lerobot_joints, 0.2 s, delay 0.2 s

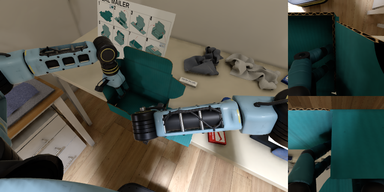R joints 86 -1 -109 105 44 -93 31, 420 60 810, 65 -9 -75, 13 99 0, 0, tips 19 -4 130, 19 7 130, -19 0 128, -19 -12 129. L joints 77 64 -85 107 85 -83 -56, 448 266 817, -1 -7 -100, 16 98 -7, 10, tips 18 18 128, 19 -8 127, -19 -9 127, -19 13 127. Torso joints 611. Base. Head 20 52. Camera 119 27 1305, 58 21 -79, 34 -94 0
{"right_j1.pos": 85.9, "right_j2.pos": -1.3, "right_j3.pos": -109.4, "right_j4.pos": 105.1, "right_j5.pos": 44.4, "right_j6.pos": -93.0, "right_j7.pos": 31.1, "right_grip.pos": 0, "right_thumb_x.pos": 18.8, "right_thumb_y.pos": -4.4, "right_thumb_z.pos": 129.8, "right_index_x.pos": 18.6, "right_index_y.pos": 7.4, "right_index_z.pos": 129.6, "right_middle_x.pos": -18.6, "right_middle_y.pos": 0.2, "right_middle_z.pos": 127.6, "right_ring_x.pos": -18.6, "right_ring_y.pos": -11.9, "right_ring_z.pos": 129.2, "left_j1.pos": 76.5, "left_j2.pos": 63.8, "left_j3.pos": -85.2, "left_j4.pos": 107.5, "left_j5.pos": 85.3, "left_j6.pos": -82.6, "left_j7.pos": -55.9, "left_grip.pos": 9, "left_thumb_x.pos": 18.5, "left_thumb_y.pos": 17.7, "left_thumb_z.pos": 128.2, "left_index_x.pos": 18.6, "left_index_y.pos": -8.4, "left_index_z.pos": 126.9, "left_middle_x.pos": -18.6, "left_middle_y.pos": -8.8, "left_middle_z.pos": 127.3, "left_ring_x.pos": -18.6, "left_ring_y.pos": 12.6, "left_ring_z.pos": 127.0, "t1.pos": 611.1, "forward.pos": 0.0, "left.pos": 0.0, "turn_left.pos": 0.0, "pan.pos": 20.1, "tilt.pos": 52.0}

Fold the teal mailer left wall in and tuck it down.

{"right_j1.pos": 85.9, "right_j2.pos": -1.4, "right_j3.pos": -109.4, "right_j4.pos": 104.7, "right_j5.pos": 44.4, "right_j6.pos": -92.8, "right_j7.pos": 31.0, "right_grip.pos": 0, "right_thumb_x.pos": 18.1, "right_thumb_y.pos": 23.1, "right_thumb_z.pos": 111.1, "right_index_x.pos": 18.6, "right_index_y.pos": -34.1, "right_index_z.pos": 90.0, "right_middle_x.pos": -18.6, "right_middle_y.pos": -31.8, "right_middle_z.pos": 99.2, "right_ring_x.pos": -18.6, "right_ring_y.pos": 25.8, "right_ring_z.pos": 100.4, "left_j1.pos": 76.0, "left_j2.pos": 63.6, "left_j3.pos": -85.6, "left_j4.pos": 107.0, "left_j5.pos": 85.1, "left_j6.pos": -81.9, "left_j7.pos": -56.3, "left_grip.pos": 0, "left_thumb_x.pos": 18.5, "left_thumb_y.pos": 13.7, "left_thumb_z.pos": 128.2, "left_index_x.pos": 18.6, "left_index_y.pos": -0.8, "left_index_z.pos": 125.9, "left_middle_x.pos": -18.6, "left_middle_y.pos": -2.8, "left_middle_z.pos": 126.3, "left_ring_x.pos": -18.6, "left_ring_y.pos": 8.6, "left_ring_z.pos": 127.0, "t1.pos": 609.2, "forward.pos": 0.0, "left.pos": 0.0, "turn_left.pos": 0.0, "pan.pos": 20.1, "tilt.pos": 52.0}
